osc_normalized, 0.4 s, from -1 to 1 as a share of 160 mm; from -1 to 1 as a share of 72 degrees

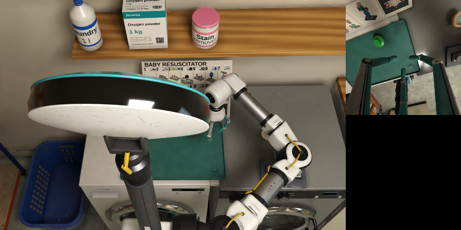R 542 -195 162, -1 0 -100, -74 -68 1, 39, tips 0 -26 200, 23 13 200, -22 13 199. Base. Camera -262 -110 1564, 54 6 -84, 4 -100 -4

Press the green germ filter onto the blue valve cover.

[0.385, 0.431, -0.249, 0.000, 0.000, 0.000, 0.55, 0.000, 0.000, 0.000, 0.000, 0.000, 0.000, 0.000, 0.000, 0.000, 0.000, 0.000, 0.000]
